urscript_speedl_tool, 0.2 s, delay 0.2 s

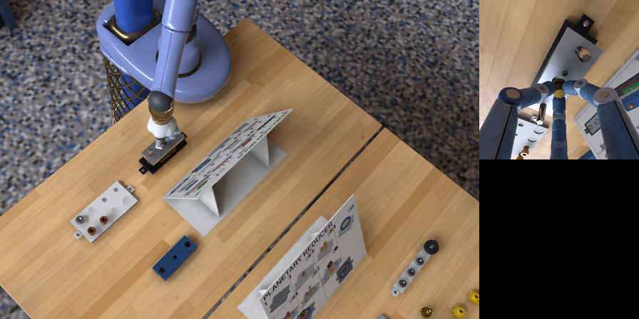R -78 1633 843, 0 100 0, 74 0 -67, 11, tips 0 -14 146, 13 7 146, -11 6 146. Base. Camera 1734, 10 90 43, 99 -11 0

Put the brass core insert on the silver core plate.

speedl(in_tool([-0.001, -0.001, 0.020, 0.00, 0.00, 0.00]), a=5)
rq_move(255)
set_thumb([0.000, 0.000, 0.000])
set_index([0.000, 0.000, 0.000])
set_middle([0.000, 0.000, 0.000])
set_base([0.000, 0.000, 0.00])
